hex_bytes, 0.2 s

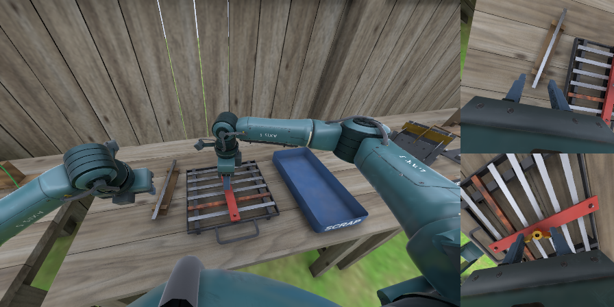R -10 428 370, 1 100 0, 2 0 100, 51. L -250 382 283, -8 91 41, 98 0 20, 46. Base. Head -13 40. Camera 522, 0 64 76, 100 0 0

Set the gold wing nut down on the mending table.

7FF7FF7BC7FF80074A9FB800800800800800800959800800800800800
